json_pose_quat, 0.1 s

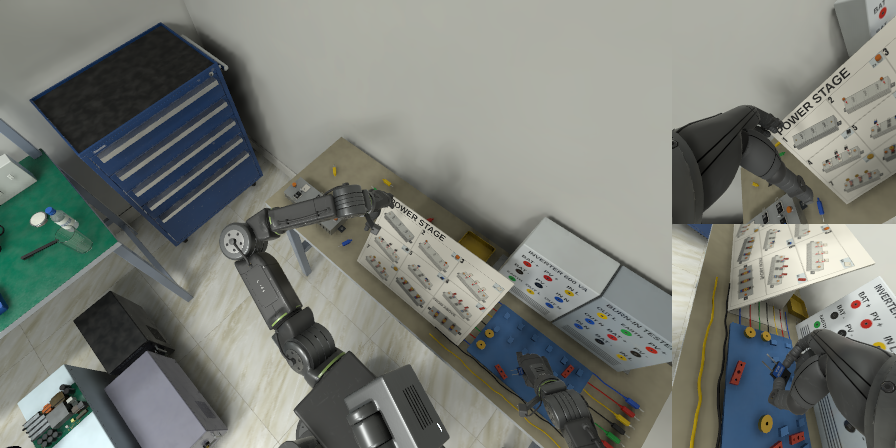R 446 -202 110, 11 -7 -99, 61 80 0, 8, tips 15 24 91, 15 52 91, 6 37 54, -9 34 49, -18 34 44. L 448 330 313, 0 0 -100, -100 0 0, 81, tips 13 10 103, 18 -89 104, 3 -90 105, -11 -90 102, -24 -88 86. Base. Camera 53 19 1211, 29 37 -88, 71 -70 -7
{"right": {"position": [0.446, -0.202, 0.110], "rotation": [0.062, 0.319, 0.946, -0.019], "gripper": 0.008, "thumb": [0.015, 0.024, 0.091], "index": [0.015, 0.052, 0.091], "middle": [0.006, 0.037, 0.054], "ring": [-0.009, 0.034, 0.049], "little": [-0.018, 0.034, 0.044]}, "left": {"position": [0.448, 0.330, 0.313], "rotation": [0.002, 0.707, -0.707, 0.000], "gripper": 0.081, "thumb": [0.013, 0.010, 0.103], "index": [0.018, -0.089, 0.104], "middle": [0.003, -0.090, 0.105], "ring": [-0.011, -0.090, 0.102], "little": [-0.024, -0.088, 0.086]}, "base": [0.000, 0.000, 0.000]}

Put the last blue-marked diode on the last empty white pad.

{"right": {"position": [0.403, -0.202, 0.117], "rotation": [0.057, 0.318, 0.946, -0.020], "gripper": 0.000, "thumb": [0.015, 0.027, 0.089], "index": [0.016, 0.048, 0.090], "middle": [0.005, 0.037, 0.055], "ring": [-0.009, 0.035, 0.049]}, "left": {"position": [0.448, 0.331, 0.313]}}
